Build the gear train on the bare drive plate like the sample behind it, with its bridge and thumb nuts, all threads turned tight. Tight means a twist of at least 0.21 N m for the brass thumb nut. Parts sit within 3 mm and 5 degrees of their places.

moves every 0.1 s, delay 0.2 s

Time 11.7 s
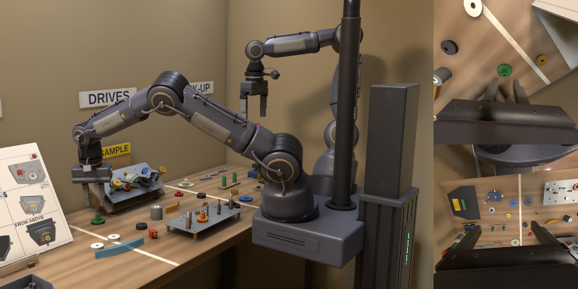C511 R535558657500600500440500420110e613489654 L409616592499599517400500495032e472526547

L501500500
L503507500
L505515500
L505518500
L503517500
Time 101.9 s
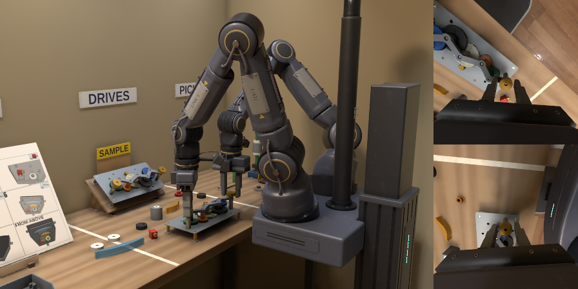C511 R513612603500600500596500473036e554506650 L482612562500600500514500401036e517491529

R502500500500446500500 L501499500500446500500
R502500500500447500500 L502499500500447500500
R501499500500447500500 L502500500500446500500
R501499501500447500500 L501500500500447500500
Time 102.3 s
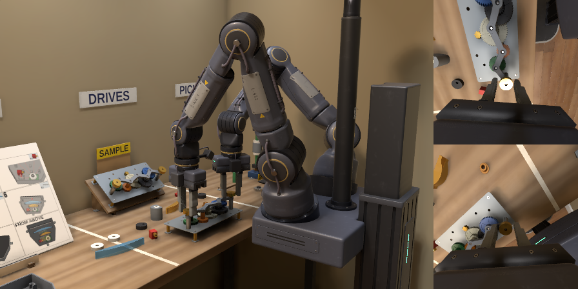C511 R514612603500600500586500551036e551511657 L482612562500600500581500441036e518491530

R501500500500451500500 L501499500499452500500
R501500500500471500500 L501499501499471500500
R501499500500492500500 L501499500500491501500
hold
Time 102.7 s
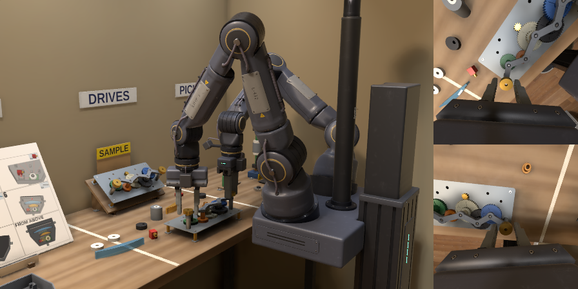C511 R513612603500600500538500592036e549516662 L482612562501600500600499501036e518490531

R502499500500500500464 L502499500500500500464
hold
hold
R501500500
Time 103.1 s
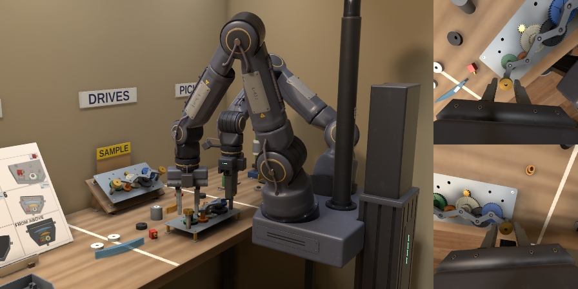C511 R514612603500600500537499593033e549516662 L482612562500600500600500503036e518490531

hold
hold
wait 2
R501500500500521500500e501497498 L500499500500521500500
R501500500500543500500 L500500500500543500500
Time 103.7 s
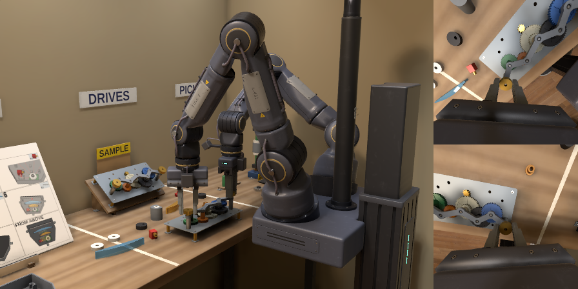C511 R514612603500600500537499593026e549516662 L482612562500600500600500503027e518490531

R501500500500550500500 L500500500500550500500
R501500500500551501500 L501499500500552500500
R501500500500550501500 L501500500501551500500
R501500500500550500500 L501500500501551500500
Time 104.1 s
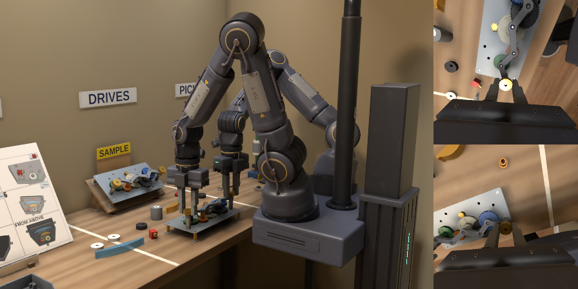C511 R514612603500600500588500547026e551511657 L482612562500600500578500438027e517491530

R501500501500551500500 L500499500500551500500
R502500501500550500500 L500499500500550501500
R502500501501551500500 L500499500500551501500
R502500501501551500500 L500499500500551501500
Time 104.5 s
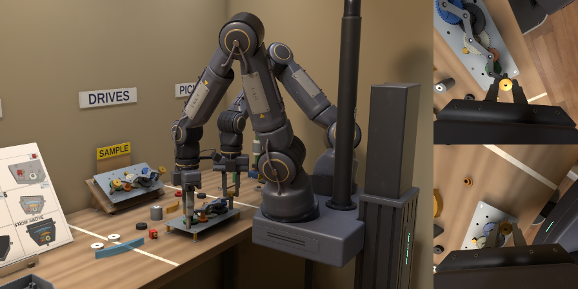C511 R513612603500600500596500473026e554505650 L482612562500600500514500401027e517491529

R502500501500551500500e505492485 L500499500500551500500
R502500500500550500500 L500500500500550500500
R502500500501550500500 L500499500501550501500
R502500500501550500500 L500499500501551501500
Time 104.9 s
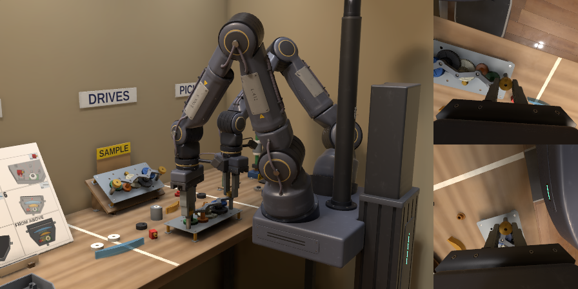C511 R513612603500600500550500414026e556501643 L482612562501600499441500419027e517491529

R502500500500550500500 L500499500500551500500
R502500500500551500500 L500499500500551500500
R502500500500552500500 L500499500500551500500
R502500500500551500500 L500499500501551500500
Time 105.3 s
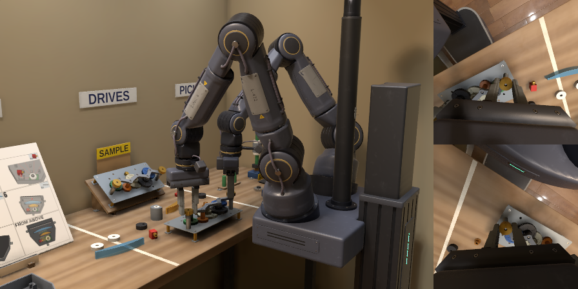C511 R513612603500600500467500406026e559498635 L482612562500600500400500492027e517491528

R502500500500550500500 L500499500501551500500
R502500500500551500500 L500499500500552501500
R502500500500551500500 L500499500500552501500e499502495
R502500499500549500500 L500499500500549501500
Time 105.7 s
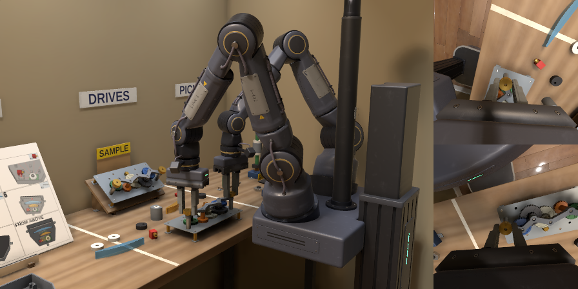C511 R513612603500600500416500446026e562496626 L482612562501600500417500556027e516492527

R502500499500539500500e503499487 L500499500500538501500
R502500499500526500500 L500499500500526501500
R502500499500516500500 L501499500500516500500
R502500500500509500500 L502499501500509500500
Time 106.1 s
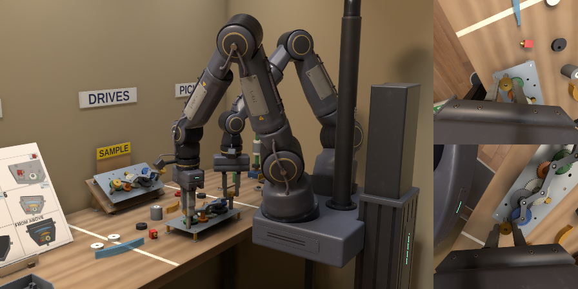C511 R513612603500600500400500501027e564495620 L482612562500600500461500592027e516492526

hold
hold
L502499500500508500500
L502499500500515500500
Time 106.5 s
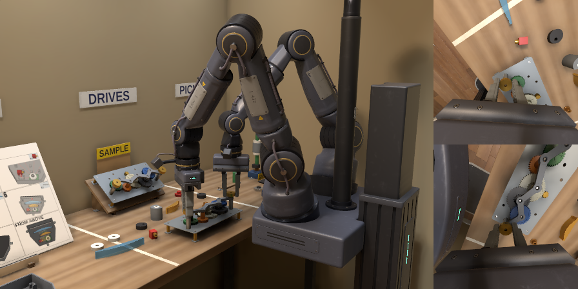C511 R513612603500600500400500508027e564495620 L482612562500600500468500595027e516492526

L502499500500513500500
L502499500500507500500
L502499500500504500500
hold
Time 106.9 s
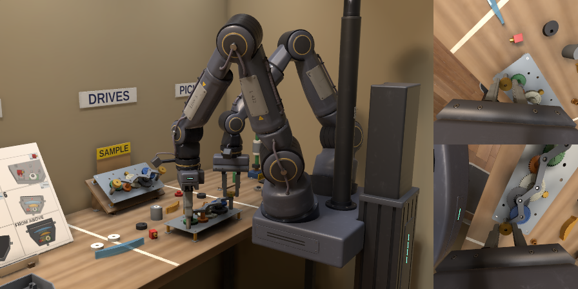C511 R513612603500600500400500508027e564495620 L482612562500600500483500599027e516492526

hold
R502500500500501500511 L501499500500501500512
hold
hold
hold
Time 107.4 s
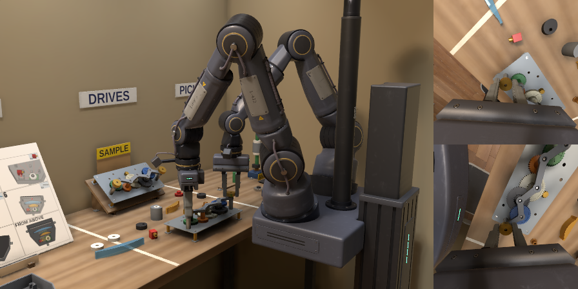C511 R513612603500600500400500509027e564495620 L482612562500600500485500599028e516492526

hold
hold
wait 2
R501487500 L502488500
R501474500500500500532 L502474500500500500532
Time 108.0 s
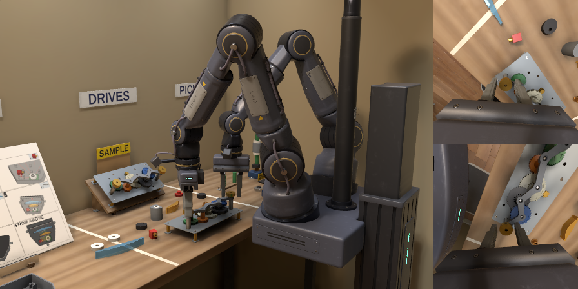C511 R514612603500600500400500509038e564495619 L482612562500600500485500599038e516492526

R502463501 L502463500
R503458501 L503458501
R506455501 L506455500
R509457502 L510457498
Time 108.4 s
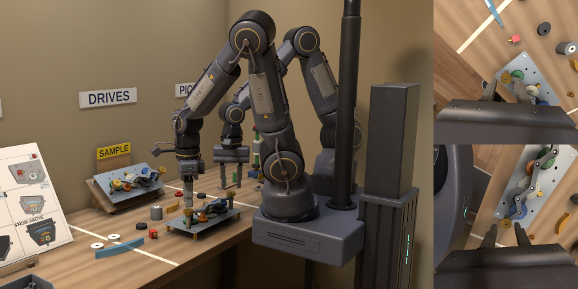C511 R514600603500600500400500509038e573491623 L482600561500600500485500599038e530489524

R514463504 L515463497
R518470505 L518470497
R519479505 L518478497
R516487505 L516486497
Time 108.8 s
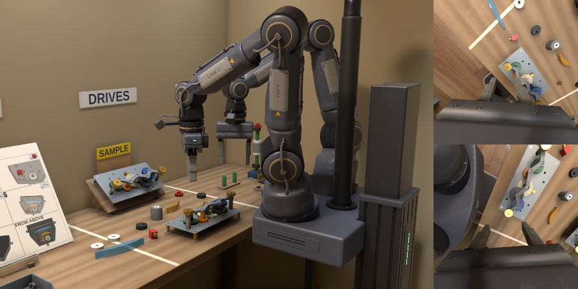C511 R518583604500600500400500509070e585487628 L487583561500600500485500599057e547488522

R509494503 L509494498
hold
L501500500
hold
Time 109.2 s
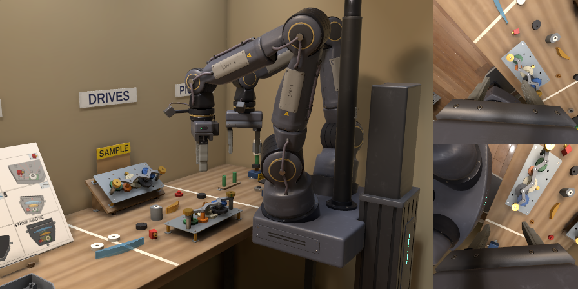C511 R523578606500600500400500509070e590485630 L492578560500600500485500599070e553489521

hold
hold
R501499500
hold
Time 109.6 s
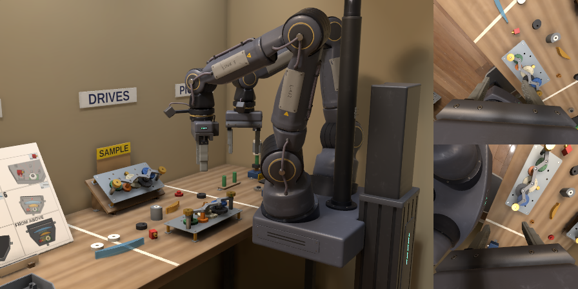C511 R523578606500600500400500509070e589485630 L492578560500600500485500599070e553489521

hold
hold
hold
hold
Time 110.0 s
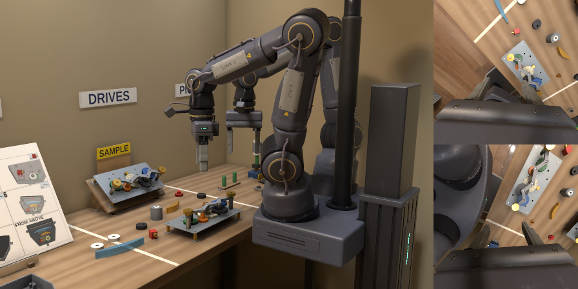C511 R523578606500600500400500509070e590485630 L492578560500600500485500599070e553489521

hold
hold
hold
hold
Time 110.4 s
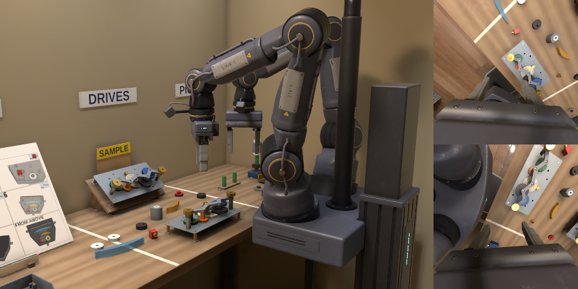C511 R523578606500600500400500509070e590485630 L492578560500600500485500599070e553489521

done
